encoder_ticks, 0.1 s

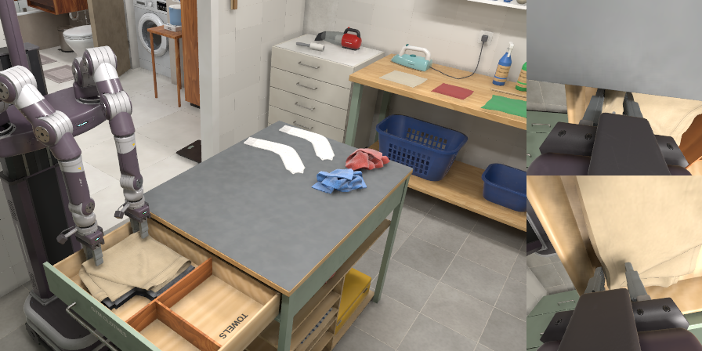R joints -17 62 63 52 -86 1 12, 368 -102 774, 7 0 -100, 100 0 7, 39. L joints -17 62 63 50 -58 1 164, 375 97 775, 8 0 -100, 100 0 8, 37. Torso joints 885. Base. Camera 1558 -763 1911, -50 69 -52, 79 61 4
1858,2751,2759,2637,1073,2062,2187,39,1854,2750,2767,2615,1393,2063,3917,37,885,0,0,2048

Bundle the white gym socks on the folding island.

1872,2808,2535,2842,1079,2048,2169,39,1863,2816,2519,2841,1409,2051,3887,40,885,0,0,2048
